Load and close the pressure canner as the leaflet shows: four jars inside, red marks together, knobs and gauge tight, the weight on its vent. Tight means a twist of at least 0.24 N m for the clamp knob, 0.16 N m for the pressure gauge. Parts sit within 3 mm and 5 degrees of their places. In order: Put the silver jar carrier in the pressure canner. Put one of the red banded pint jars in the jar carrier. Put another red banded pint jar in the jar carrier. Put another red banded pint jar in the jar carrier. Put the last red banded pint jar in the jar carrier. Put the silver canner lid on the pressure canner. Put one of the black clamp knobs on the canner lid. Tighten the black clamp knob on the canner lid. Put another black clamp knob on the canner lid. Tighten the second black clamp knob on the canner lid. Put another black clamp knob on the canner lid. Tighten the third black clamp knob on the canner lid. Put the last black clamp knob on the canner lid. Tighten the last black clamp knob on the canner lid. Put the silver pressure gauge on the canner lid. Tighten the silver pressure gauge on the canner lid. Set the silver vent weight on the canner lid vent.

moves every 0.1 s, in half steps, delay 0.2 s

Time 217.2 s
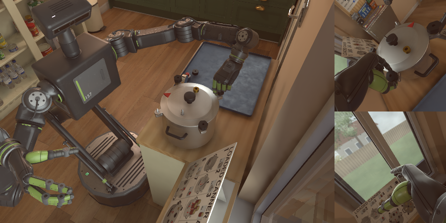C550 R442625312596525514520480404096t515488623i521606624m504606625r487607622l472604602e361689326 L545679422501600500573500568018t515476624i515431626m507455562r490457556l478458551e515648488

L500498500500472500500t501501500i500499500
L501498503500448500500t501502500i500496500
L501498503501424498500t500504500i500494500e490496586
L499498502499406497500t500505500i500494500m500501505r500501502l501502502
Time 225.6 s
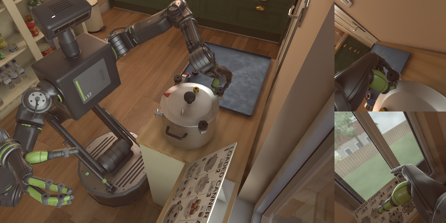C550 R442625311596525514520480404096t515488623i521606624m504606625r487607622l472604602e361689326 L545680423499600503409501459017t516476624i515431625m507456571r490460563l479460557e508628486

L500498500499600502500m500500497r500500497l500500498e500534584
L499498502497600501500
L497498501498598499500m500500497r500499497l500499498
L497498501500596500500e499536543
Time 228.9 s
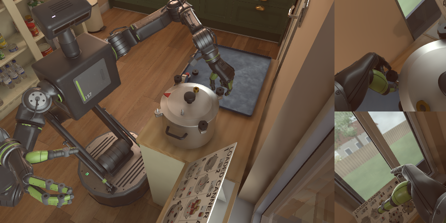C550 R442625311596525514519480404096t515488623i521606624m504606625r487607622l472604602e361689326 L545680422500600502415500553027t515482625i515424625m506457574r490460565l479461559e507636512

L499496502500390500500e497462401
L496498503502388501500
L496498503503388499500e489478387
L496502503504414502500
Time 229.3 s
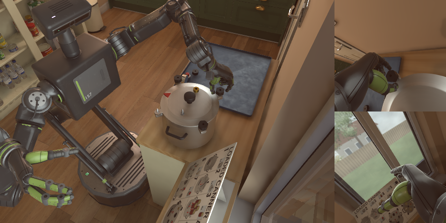C550 R442625311596525514519480404096t515488623i521606624m504606625r487607622l472604602e361689326 L546679422500600501403500475027t515482625i515424625m506456574r490460566l479461559e507627495

L496498503502458501500
hold
hold
hold
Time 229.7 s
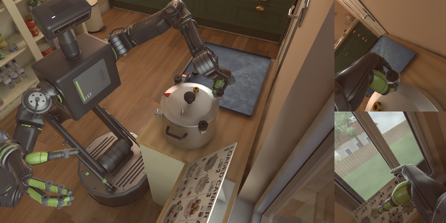C550 R442626311596525514519481404096t515488623i521606624m504606625r487607622l472604602e361689326 L546680422500600502427502432027t515482625i515424625m506457574r490460566l479461559e505625479

Lt500488500i500512500
L499500502
L500500504t500488500i500512500
L500500504500504500500t501498498i501505498
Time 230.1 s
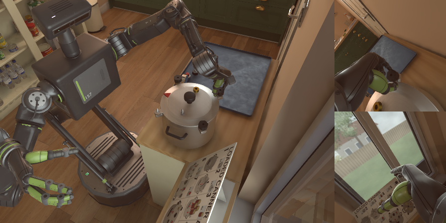C550 R442625311596525514519480404096t515488623i521606624m504606625r487607622l472604602e361689326 L545680423500600503427502432019t515477625i515429626m507457574r490460566l479461559e505625479

L500500504500526500500t501491497i502510497m500500497r500499498l500500498
L499500502499554502500t502484495i503516495r500500497
L499498502499582502500t501484496m500500497r500500497l501500497e503498574
L501498503499600502500t501482496i503518495m500500497r500500497
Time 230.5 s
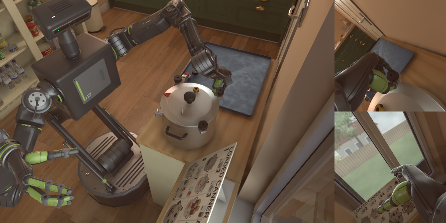C550 R442625311596525514520481404096t515488623i521606624m504606625r487607622l472604602e361689326 L546680423500600503418502442018t516476624i515430625m507456572r490460565l479461558e506625481

L499498502499608502500t500488497i502513497m500500497r500500497l501500498
L500498500498608499500t499490498i501511498m500500497r500500497l500500498e501536594
L500500500498606499500t499492498i501509498m500500497r500500497l500500498
L497500501499602502500t499492498i501508498m500500497l500500498
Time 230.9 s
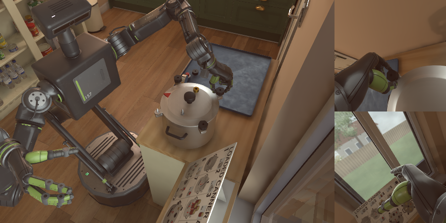C550 R442625312596525514520480404096t515488623i521606624m504606625r487607622l472604602e361689326 L546680423500600503401499513017t516476624i515430625m507456569r490460561l479461555e507628500

L499498502499596502500i502509498m500500497r500499498l500499498
L499498502500592500500t500490498i502512497m500500497r500499498l500499498e504534527
L499498502500590500500t500492499i502509499m500499498
L499498502500592500500t500490498i502510498r500499499l500499499e520554488
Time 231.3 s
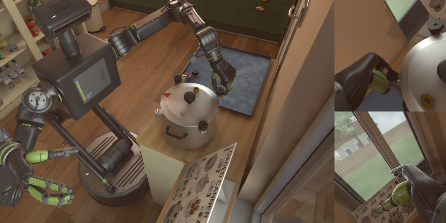C550 R442625312596525514520480404096t515488623i521606624m504606625r487607622l472604602e361689326 L546680422500600503436498577018t515476624i515430625m507456565r490460558l479460553e507637513

L498498504500596500500t500491498i501509498e529568468
L498500504499600502500t500492498i501508498r499499499l500499499
L496500503499604502500i501509498r499498499
L496500503500608500500t499492499i501510498
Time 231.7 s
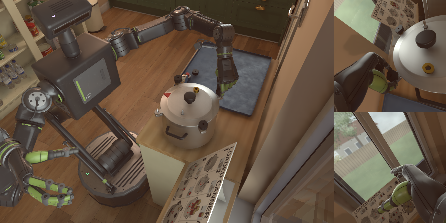C550 R442625311596525514519480404096t515488623i521606624m504606625r487607622l472604602e361689326 L546680422501600502501498600018t515476624i515430625m507455563r490459557l478459552e511647511

L496500503500606500500t499493499e512492381
L496498503500568500500t500492499
L496498503500526500500t500490498i502512498
Lt501487497i502512497
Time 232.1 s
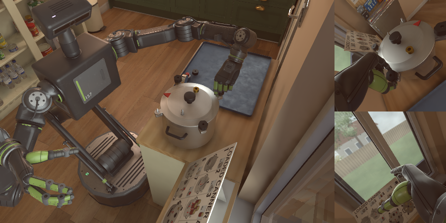C550 R442625311596525514519480404096t515488623i521606624m504606625r487607622l472604602e361689326 L546680422500600500569500572019t515476624i514431625m507455563r490457556l478458551e515650491

Lt501485497i502513497
Lt501487497i502512497
L499498502t501495499i501504499
L499496502501496498500t500501500i500499500
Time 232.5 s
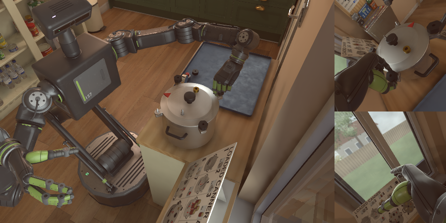C550 R442625311596525514519480404096t515488623i521606624m504606625r487607622l472604602e361689326 L545680422500600500573500568018t514476624i514431625m507455563r490457556l478458551e515649487

L499498502501474498500t500503500i500497500
L501498503501448498500t500505500i500495500
L501498503499420497500t501505500i500494500m500501504r500500503l500501501e493496589
L499498502499402497500t501503500i500496500m500501507r500500504l501502505
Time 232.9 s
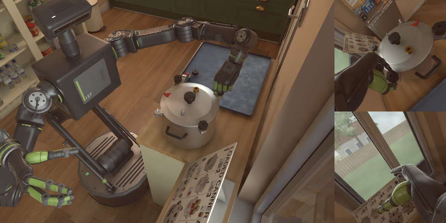C550 R442625311596525514520480404096t515488623i521606624m504606625r487607622l472604602e361689326 L545680422500600501564499577022t514479624i514429625m507455563r490457556l478458551e515649490

L498498504498398499500m500501507r501504505l500501504
L499496502498400499500m500500506r500502505l501502504e479482564
L498496499498404499500r500500503l501502503
L498496499497406501500m499500503r500499503l501501503
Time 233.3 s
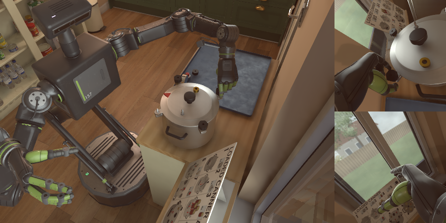C550 R442625312596525514520480404096t515488623i521606624m504606625r487607622l472604602e361689326 L546680422501600502498498600027t515483624i514424625m507457570r490459561l478460555e512648509

L498498499497406501500r500500502
L500498500498406499500t500499500m500500501e494464485
L499498502500404500500r500501501l500500501
L497496501500398500500r500501501l500500501
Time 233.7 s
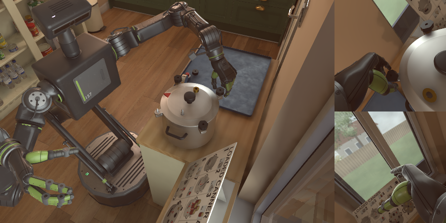C550 R442625311596525514519480404096t515488623i521606624m504606625r487607622l472604602e361689326 L545680422500600502440499580028t515483624i515424625m506457574r490459564l479461558e509643514

L497496501500392500500
L499498502503390499500r500500501e502460408
L499500502503388499500
L497498501503388499500e495474392
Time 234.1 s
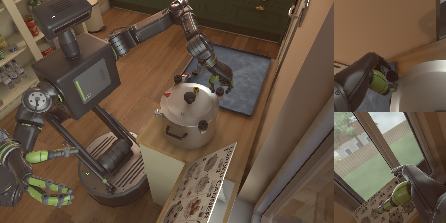C550 R442625311596525514519480404096t515488623i521606624m504606625r487607622l472604602e361689326 L546680422500600501400500507027t515482624i515424625m506457574r490460566l479461559e509636504

L496500503502392501500e486474395
L496498503502430501500
L496496503502472501500
hold
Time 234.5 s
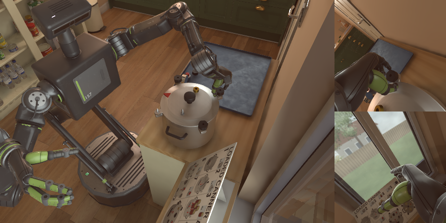C550 R442625311596525514519481404096t515488623i521606624m504606625r487607622l472604602e361689326 L546680422500600502424501435027t515482624i515424625m506457574r490460566l479461559e508629482

hold
L498500504t500495500i500505500
L498500504t500488500i500512500
L500500504500502500500t500488500i501512500
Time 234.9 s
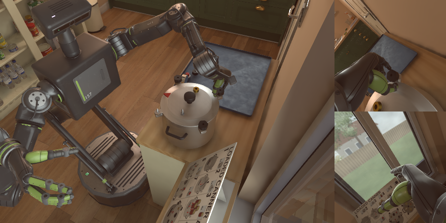C550 R442625312596525514520480404096t515488623i521606624m504606625r487607622l472604602e361689326 L546680423500600503428502431027t515482624i515424625m506457574r490460566l479461559e508629479

L501498503500506500500t500499500i500502500
L501500503500526500500t501494498i502507498m500500499r500500498l500499499
L501500503499554502500t501487496i502513496m500500497r500500497l501500497
L501498503499582502500t501484495i502516495l501499497e502500576
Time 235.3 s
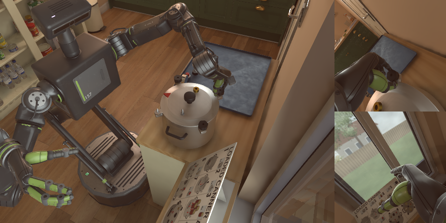C550 R441625311596525514519480404096t515488623i521606624m504606625r487607622l472604602e361689326 L545680423500600503425502434019t515477625i514429626m507457574r490460566l479461559e508629479

L501498503497600501500t500490498i501510498m500500497r500500497
L499498502497608501500t500494499i501505499m500500497r500500497l501500498
L499498502500610500500t500493499i502506499m500500497l500500498e499532595
L499498502500608500500t500491498i502509498m500500497r500500497l500500498
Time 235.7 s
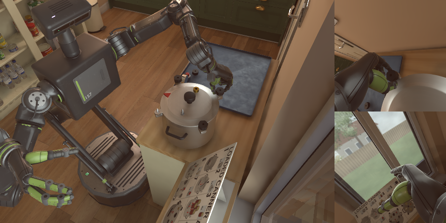C550 R442625311596525514520480404096t515488623i521606624m504606625r487607622l472604602e361689326 L546680423500600503400500491017t516476624i515431625m507457571r490460562l479460556e508630494

L499498502497602501500t500488497i502512497m500500497l500500498
L500498500497598501500t500487497i502514497m500500497r500499497l500499498
L499498502499596502500t500491498i501509498m500500497l500499498e501534528
L497498501500594500500t500490498i501509498m500500497r500499498
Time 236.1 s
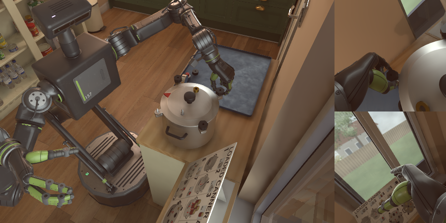C550 R442625311596525514520480404096t515488623i521606624m504606625r487607622l472604602e361689326 L546680423500600503418499557017t516476624i515430625m507456567r490460560l479460554e508638512

L497498501500592500500t500489497i501511497m500499498l500499499e515538485
L499498502500592500500t500487497i502513497r499499499l500499499
L498498504500598500500t500488497i502511497m500499499
L496498503500604500500t500490498r499499499
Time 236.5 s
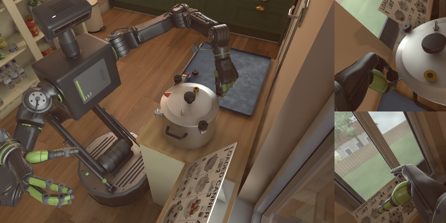C550 R442625311596525514519480404096t515488623i521606624m504606625r487607622l472604602e361689326 L546680422501600502483498599017t516475624i515431625m507456563r490459557l478459552e510645513

L496498503499610502500t500492498i501509498r500499499
L496498503499606502500t500496499i501506499
L496498503500568500500r500499500
L496498503500526500500t500493499i501508499
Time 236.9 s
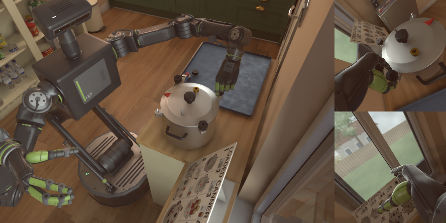C550 R442625311596525514519480404096t515488623i521606624m504606625r487607622l472604602e361689326 L546680422500600500557499582018t515475624i515430625m507455563r490458556l478458551e514650498

Lt500494499i501505499
Lt500492499i501506499
Lt501493499i501505499
Lt500498500i500502500
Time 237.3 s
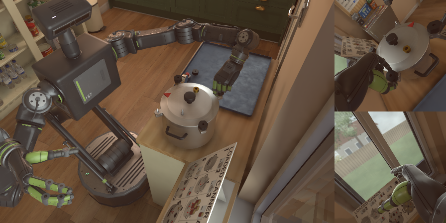C550 R442625311596525514519480404096t515488623i521606624m504606625r487607622l472604602e361689326 L546680422500600500573500568019t515476624i515431625m507455563r490457556l478458551e515650487

L499496502501496498500t500501500i500499500
L499496502501474498500t500503500i500497500
L499498502501448498500t500505500i500495500e497498564
L501498503498422499500i500496500
L499498502498402499500m500501503r500501502l500501502
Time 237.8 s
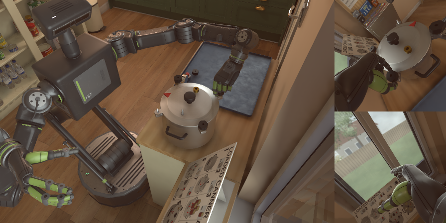C550 R442625311596525514519480404096t515488623i521606624m504606625r487607622l472604602e361689326 L546680422501600501567499574021t514478624i515429625m507455563r490457556l478458551e515650490

L499498502498396499500i500499500m500501506r500503504l500501503e480492587
L498498499498400499500r500502506l501503504
L498498499498404499500m500500506r500501504l501501505
L498498499498406499500m500500506e486472522
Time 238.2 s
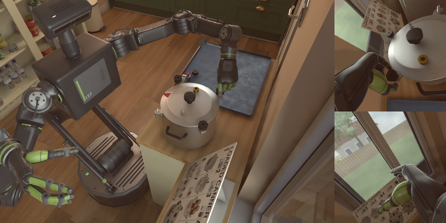C550 R442625312596525514520480404096t515488623i521606624m504606625r487607622l472604602e361689326 L546680422501600502507498600026t514482624i515425625m507456565r490459558l478459553e512649509

L500496500498408499500r500500502l500500503
L499496502498406499500r500500502
L497498501500404500500r500500502l500500502
L497498501500398500500r500500502e503458445
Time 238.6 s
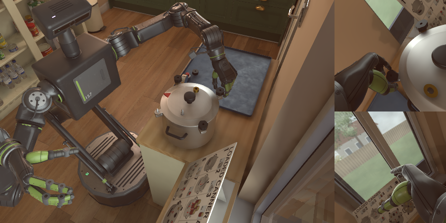C550 R442625311596525514520480404096t515488623i521606624m504606625r487607622l472604602e361689326 L546680422501600502441499580026t515482624i515425625m507456573r490460563l479461558e509644514

L499496502500392500500r500500502
L499496502500390500500m499500501
L499498502502388501500e501470398
L496500503503388499500e493468391
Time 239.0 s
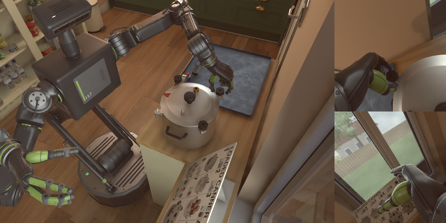C550 R442625311596525514519480404096t515488623i521606624m504606625r487607622l472604602e361689326 L546680422500600501402500518027t515482624i515425625m507456574r490460565l478461560e510636504

L496498503503394499500e483466393
L496498503502428501500
L496498503502472501500
hold
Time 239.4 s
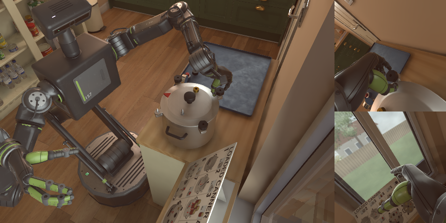C550 R442625311596525514519480404096t515488623i521606624m504606625r487607622l472604602e361689326 L546680422500600502419501441027t515482624i515425625m506456574r490460566l478461560e508629483

hold
Lt501495500i500504500
L498500504t501488500i500512500
Lt500488500
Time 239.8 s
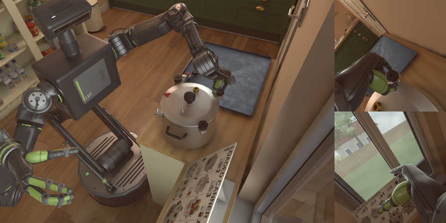C550 R442625312596525514519480404096t515488623i521606624m504606625r487607622l472604602e361689326 L546680423500600503427502431027t515482624i515425625m506456574r490460566l478461560e508629479

L501498503500504500500t500499500i500501500
L501498503499526502500t500494498i501506498m500500499r500500499l501500499
L501498503499554502500t501487496i502513496m501500497r500500497l501500497e501494548
L501498503500582500500t501484495i502517495
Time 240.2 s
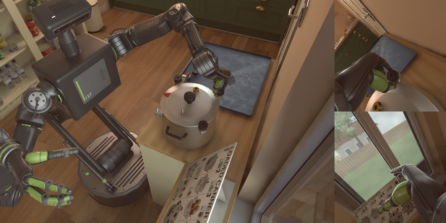C550 R442625311596525514519480404096t515488623i521606624m504606625r487607622l472604602e361689326 L546680423500600503426502432018t515476625i515430626m506456574r490460566l478461560e508629479

L501498503498600499500i502515496m500500497r500500497l501500497
L499498502497608501500t501482496i502517496m500500497r500500497l501500498e502524601
L499498502499610502500m500500497l500500498
L499498502499606502500m500500497r500500497l500500498
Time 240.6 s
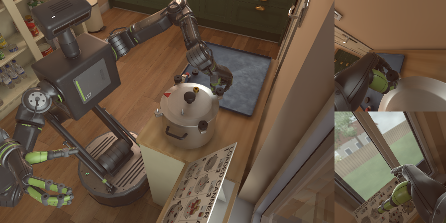C550 R441625311596525514520480404096t515488623i521606624m504606625r487607622l472604602e361689326 L546680423500600503402500482017t516475624i515431625m507456571r490460563l479461557e508630494

L499498502499602502500e497540564
L499498502497598501500i503517495m500500497r500499497l500499498
L499498502497594501500
L499498502500592500500t500483495m500500497r500499498l500499498
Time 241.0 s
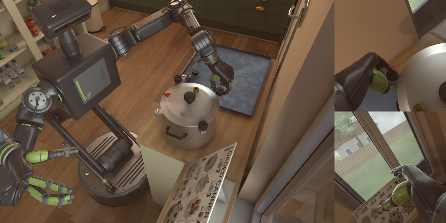C550 R442625312596525514520480404096t515488623i521606624m504606625r487607622l472604602e361689326 L545680422500600503418498558016t516475624i514431625m507456568r490460560l479460554e508637511

L499498502500592500500e517542486
L499498502500594500500
L499498502500600500500m500499498r500499499l500499499
L497498501500604500500
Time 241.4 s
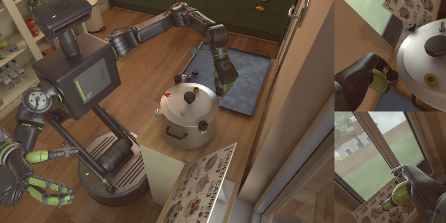C550 R442625311596525514519480404096t515488623i521606624m504606625r487607622l472604602e361689326 L546680422501600502474498597017t516475624i515431625m507456564r490459557l478459552e510646513

L498498504499606502500
L498498504499604502500r499499499
L496498503500570500500
L496498503500528500500
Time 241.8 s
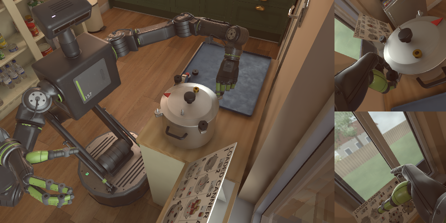C550 R442625311596525514519480404096t515488623i521606624m504606625r487607622l472604602e361689326 L546680422501600501548499587017t515474624i515430625m507455562r490458556l478458551e514650498

hold
hold
L499496502t501486497i502514497
L499496502501494498500t501495499i501505499
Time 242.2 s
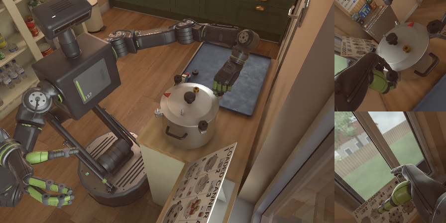C550 R442625311596525514519480404096t515488623i521606624m504606625r487607622l472604602e361689326 L546680422500600500573500568017t514475624i515431625m507455562r490458556l478458551e515650487

L497496501501470498500t500501500i500499500e497492539
L499496502501442498500t500503500i500497500
L499498502501416498500t501504500i500495500
L499498502498400499500t501506500i500494500m500501505r500502503l500500502
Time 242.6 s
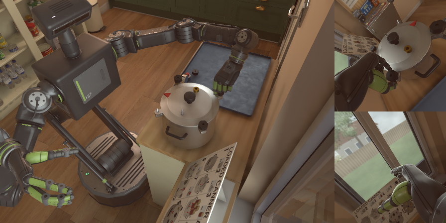C550 R442625311596525514519480404096t515488623i521606624m504606625r487607622l472604602e361689326 L546680422501600501567499575019t514477624i515430625m507455562r490458556l478458551e515649491

L499498502496396498500t501504500i500497500m500502507r500502506l500501504
L500498500498400499500m500501509r500501505e480484562
L498496499498406499500m500500506r500500503l501502505
L498496499498406499500m500499504r500500502
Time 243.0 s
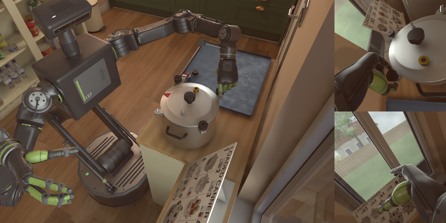C550 R442625312596525514520480404096t515488623i521606624m504606625r487607622l472604602e361689326 L545680422501600502513498599026t515481624i515425625m507456565r490459557l478458552e512649509

L500498500498406499500r500500502l500500502e490466501
L498496499498406499500m500500502r500500502l500500502
L497496501500404500500r500500502
L499498502499396502500r500500502
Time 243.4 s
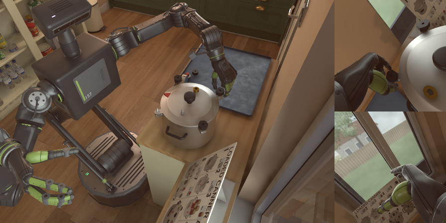C550 R442625311596525514520480404096t515488623i521606624m504606625r487607622l472604602e361689326 L546680422501600502438499578027t515482624i515424625m507456573r490460563l478460558e509643514

L499498502500398500500r500500502e504462429
L499496502501434498500
hold
hold
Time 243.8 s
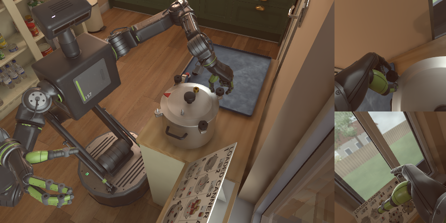C550 R442625311596525514519480404096t515488623i521606624m504606625r487607622l472604602e361689326 L546680422500600501401500516027t515483624i515424625m507457574r490460565l478460559e510636503

hold
L498500504t500495500i500504500
L498500504502500501500
Lt500495500i500505500
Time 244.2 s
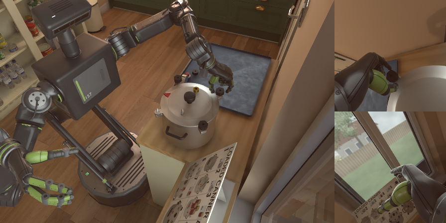C550 R442625311596525514520480404096t515488623i521606624m504606625r487607622l472604602e361689326 L546680422501600502400501506027t515483624i515424625m507457574r490460566l478460559e510634501

Lt500496500i500504500
L499500502500502500500t500496500i500505500
L499498502500506500500t500495499i500505499
L501498503500526500500t501482495i502518495m500500497r500500498l501500499
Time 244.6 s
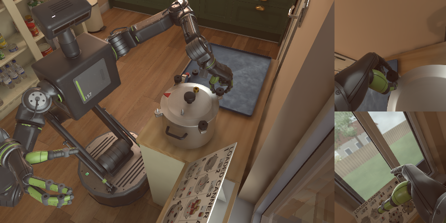C550 R442625311596525514519480404096t515488623i521606624m504606625r487607622l472604602e361689326 L546680422500600503400500506020t515478624i515429625m507457574r490460566l478460559e510634501

L501500503499552502500t503469489i505530488r500500497l501500497
L499498502499576502500t504465487i506533486m500500497
L499498502499592502500t503465487i504534486m500500497r500500497e495530556
L499498502498598499500m500500497r500500497l501500498
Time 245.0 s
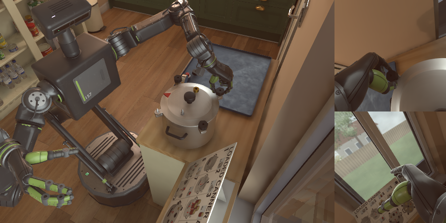C550 R442625311596525514520480404096t515488623i521606624m504606625r487607622l472604602e361689326 L546680422500600503403499526016t515475624i516431625m507457572r490460564l479460558e510637505

L499498502498596499500t503465486i505533486m500500497l501499498
L497498501499594502500m500500497r500500497l500499498
L497498501500594500500
L499498502498582499500t505466486m500500497r500499497l500500498
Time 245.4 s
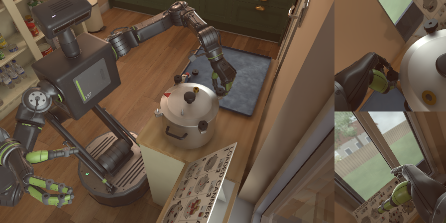C550 R442625312596525514520480404096t515488623i521606624m504606625r487607622l472604602e361689326 L546680422501600502443499582016t514475624i518432625m507457569r490460561l479460555e509644514

L499498502498566499500
L496498503500554500500m500500497r500499498l500499498
L495498502500546500500
L495498502500534500500t499467487m500499498r500499499
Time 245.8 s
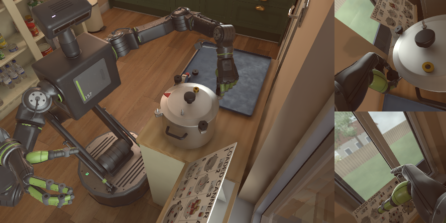C550 R442625311596525514519480404096t515488623i521606624m504606625r487607622l472604602e361689326 L546680422501600501499499600016t519475624i516432625m507456565r490459558l479459553e512649510

L495498502502522501500
L495498502502514501500
L495498502500510500500t496467487i506534486m500499500r499499499l500500499
L495498502500510500500
